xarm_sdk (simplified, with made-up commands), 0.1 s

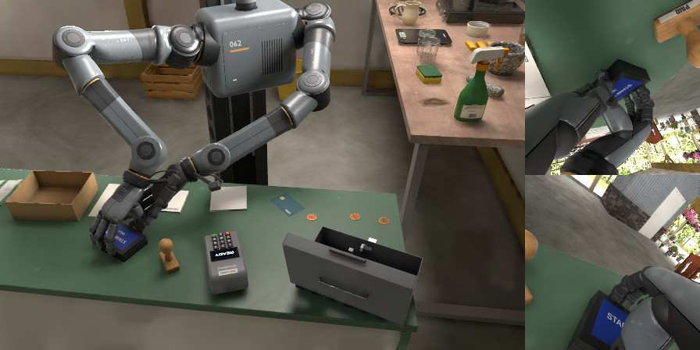R 492 -498 23, 10 -13 -99, 49 -85 16, 71, tips 16 3 123, 28 90 125, 6 92 124, -17 93 121. L 460 -455 126, 21 -90 38, 25 43 87, 30, tips 58 -103 74, 34 -145 93, 6 -153 102, -22 -144 97. Camera 1315 -460 766, -75 29 -60, 38 92 -3
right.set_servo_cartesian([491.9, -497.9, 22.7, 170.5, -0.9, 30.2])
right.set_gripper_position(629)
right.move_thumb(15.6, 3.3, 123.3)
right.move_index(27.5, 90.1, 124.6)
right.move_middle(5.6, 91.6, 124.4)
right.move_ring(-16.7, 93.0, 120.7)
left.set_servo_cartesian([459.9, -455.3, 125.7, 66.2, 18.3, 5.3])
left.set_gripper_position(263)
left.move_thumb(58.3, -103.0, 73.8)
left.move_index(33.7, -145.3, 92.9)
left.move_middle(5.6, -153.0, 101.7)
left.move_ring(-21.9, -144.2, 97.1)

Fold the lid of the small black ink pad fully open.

right.set_servo_cartesian([490.4, -498.5, 12.6, 169.8, -0.4, 29.8])
right.set_gripper_position(496)
right.move_thumb(18.7, 38.0, 119.2)
right.move_index(26.5, 71.3, 123.7)
right.move_middle(5.6, 81.3, 123.5)
right.move_ring(-16.6, 87.0, 121.2)
left.set_servo_cartesian([463.2, -460.0, 127.9, 64.8, 17.8, 5.1])
left.set_gripper_position(133)
left.move_thumb(58.7, -103.0, 74.5)
left.move_index(32.7, -137.9, 102.2)
left.move_middle(5.6, -152.2, 101.0)
left.move_ring(-22.1, -144.3, 96.9)
